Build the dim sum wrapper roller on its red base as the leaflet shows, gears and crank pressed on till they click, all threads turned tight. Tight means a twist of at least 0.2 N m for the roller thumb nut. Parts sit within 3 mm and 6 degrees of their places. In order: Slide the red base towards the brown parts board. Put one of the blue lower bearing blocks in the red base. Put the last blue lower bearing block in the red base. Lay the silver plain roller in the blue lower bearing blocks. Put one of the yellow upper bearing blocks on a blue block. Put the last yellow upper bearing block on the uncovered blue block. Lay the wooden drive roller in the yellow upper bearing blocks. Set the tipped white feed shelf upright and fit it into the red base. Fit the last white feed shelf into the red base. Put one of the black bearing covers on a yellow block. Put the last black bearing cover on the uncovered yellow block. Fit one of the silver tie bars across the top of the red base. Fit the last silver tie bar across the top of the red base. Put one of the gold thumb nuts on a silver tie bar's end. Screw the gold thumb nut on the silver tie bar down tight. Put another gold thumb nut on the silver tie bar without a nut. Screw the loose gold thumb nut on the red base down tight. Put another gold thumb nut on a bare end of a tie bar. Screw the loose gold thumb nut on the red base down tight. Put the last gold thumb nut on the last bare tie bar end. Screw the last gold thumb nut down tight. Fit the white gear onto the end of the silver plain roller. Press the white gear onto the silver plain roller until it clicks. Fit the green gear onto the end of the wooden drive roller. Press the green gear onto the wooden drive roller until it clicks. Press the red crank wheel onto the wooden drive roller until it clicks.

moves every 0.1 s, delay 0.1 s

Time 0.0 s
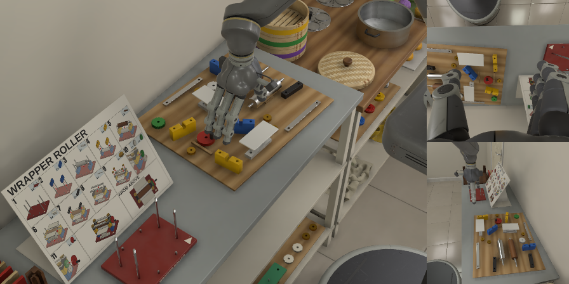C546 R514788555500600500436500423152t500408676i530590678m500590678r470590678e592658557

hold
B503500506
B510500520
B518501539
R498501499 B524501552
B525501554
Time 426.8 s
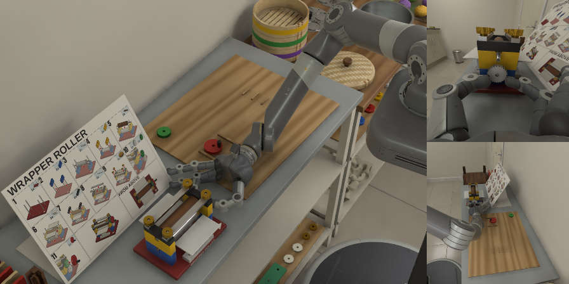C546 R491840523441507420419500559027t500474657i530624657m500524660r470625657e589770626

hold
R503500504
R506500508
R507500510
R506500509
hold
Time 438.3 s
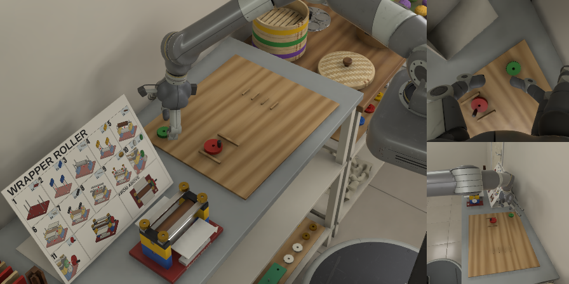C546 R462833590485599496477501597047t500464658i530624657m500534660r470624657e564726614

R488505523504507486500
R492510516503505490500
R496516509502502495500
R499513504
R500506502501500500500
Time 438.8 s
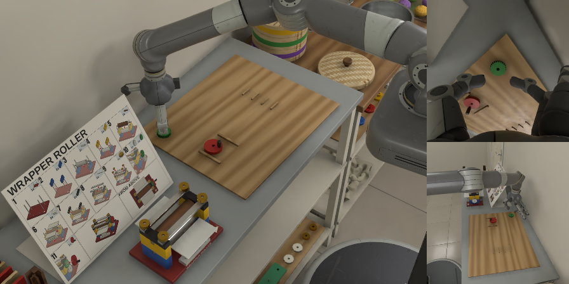C546 R458838599504600500486501599047t500464658i530624657m500534660r470624657e549737599

hold
hold
hold
R501507500
R502514500
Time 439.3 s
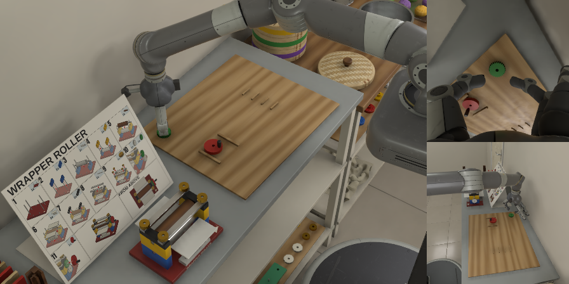C546 R458839600504600500486500599047t500464658i530624657m500534660r470624657e549738598

R503519500
R502520501
R501518501
R500515500
R500508500
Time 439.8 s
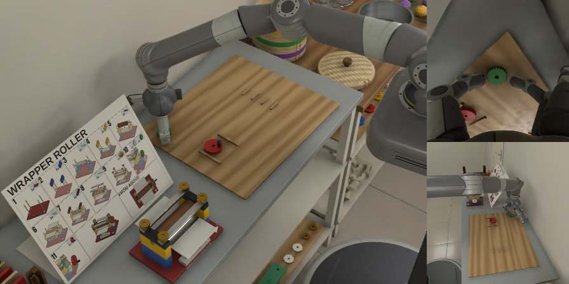C546 R459849600504600500486500599047t500464658i530624657m500534660r470624657e548744598

R500502500
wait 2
Rt500503500m500496500
Rt500504500m500495500
Rm500495500
Rt500505500m500495500
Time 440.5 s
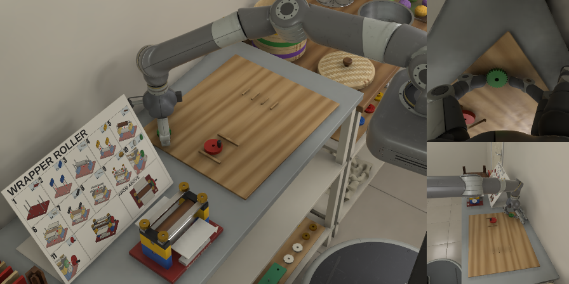C546 R458850600504600501486500599040t500466658i530624657m500530660r470624657e548745597

Rt500506500m500495500
Rm500495500
Rt500499500m500499500
Rt500501499i500498502m500495498r500498502
Rt500504497i500493506m500490495r500493506
Rt500508497m500486494
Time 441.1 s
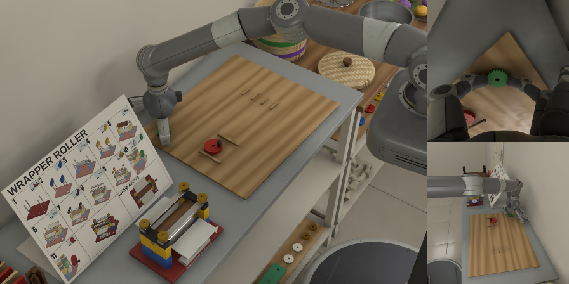C546 R458850600504600500486500599034t500469658i530624657m500527660r470624657e548745597

R500499500t500508497i500492506m500488495r500492506
R500496500t500509497i500492506m500488496r500492506
R500491500i500492506m500488496r500492506
R501486500i500492505r500492505
R501481499500500501500t500509496i500492505r500492505
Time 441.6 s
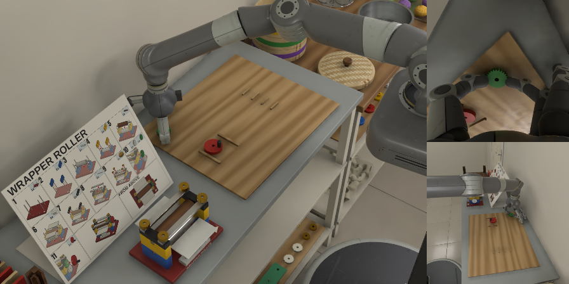C546 R458848600504600500486500599031t500470658i530613666m500524659r470613666e548744598

R504476494499498504500i500492505r500492505
R508474487499496508500i500492505r500492505
R513481482498494512500i500492504r500492505
R515491478497492514500
R516495476495492515500
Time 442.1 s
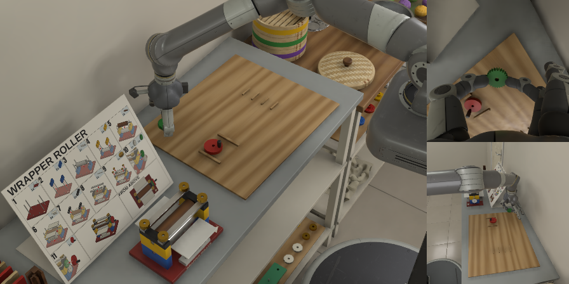C546 R462836593489599499479499598031t500470658i530600674m500524659r470600674e561728612

R516495474494492516500i500496501r500499500
R517495474494491517500
R517495473494491517500e535500525
R517496473493491516500r500498501e535508524
R516496474492491516500e534514522
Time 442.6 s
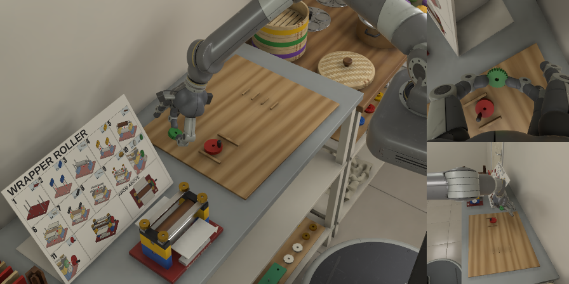C546 R470834580464592487465499594031t500470658i530595676m500524659r470598675e575724623

R516496474491491516500e535521521
R516496474491491516500e535528519
R516496475491491516500e538534518
R516496474490491515500
R515496474490491515500
